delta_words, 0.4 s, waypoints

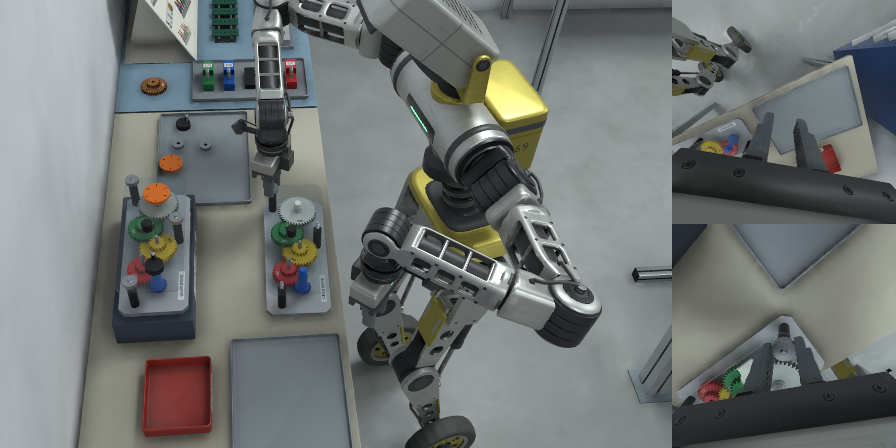R -76 1319 1239, 0 100 0, 33 0 94, 26. L 120 1139 786, 0 100 0, -54 0 -84, 26. Base. Camera 2261, 4 76 65, 100 -5 0

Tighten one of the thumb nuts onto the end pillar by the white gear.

R right 0 cw 39 close 26 L right 0 B500500500
